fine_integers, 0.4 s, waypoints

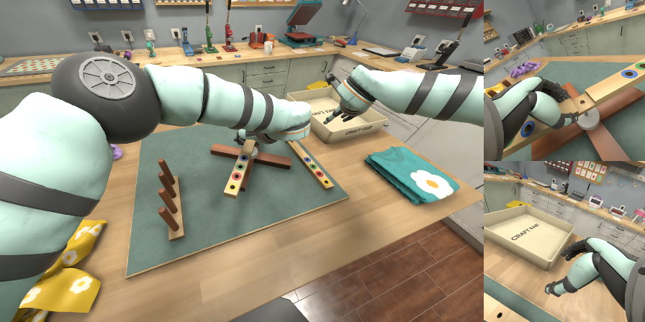R 609 -356 164, 45 12 -89, 26 -97 0, 59, tips 13 3 105, 20 75 105, 5 76 105. L 569 -70 114, 39 -13 -91, -34 -94 -1, 26, tips 13 -20 104, 21 -58 105, 5 -58 105. Base. Head -5 37. Camera 177 -9 456, 68 -6 -73, -8 -100 1
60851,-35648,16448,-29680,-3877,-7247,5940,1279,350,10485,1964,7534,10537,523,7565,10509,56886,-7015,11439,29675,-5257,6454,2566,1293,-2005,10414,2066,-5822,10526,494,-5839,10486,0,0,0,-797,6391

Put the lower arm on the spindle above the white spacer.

60817,-35567,16446,-29680,-3880,-7251,5989,1288,328,10482,1960,7555,10536,518,7613,10506,56973,-6741,11241,29573,-5093,6739,1111,1696,-5354,8919,1800,-3920,9894,433,-4129,9781,69,88,-3,-790,6367
